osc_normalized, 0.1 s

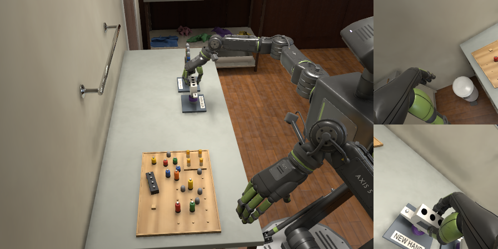R 349 -690 131, 0 0 -100, 98 -20 0, 24, tips 14 27 124, 23 66 125, 5 66 125, -11 42 56, -22 42 51. L 456 222 336, 0 0 -100, -100 0 0, 96, tips 15 12 123, 21 -106 124, 4 -106 125, -13 -107 122, -28 -104 102. Base. Camera 758 646 949, -21 -76 -61, -96 28 -1

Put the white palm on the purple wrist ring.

[0.001, 0.000, -0.013, 0.000, 0.000, 0.000, 0.81, 0.000, 0.000, 0.000, 0.000, 0.000, 0.000, 0.000, 0.000, 0.000, 0.000, 0.000, 0.000, 0.000, 0.000, 0.000, 0.000, 0.000, 0.000, 0.000, 0.000, 0.000, -1.00, 0.000, 0.000, 0.000, 0.000, 0.000, 0.000, 0.000, 0.000, 0.000, 0.000, 0.000, 0.000, 0.000, 0.000, 0.000, 0.000, 0.000, 0.000]
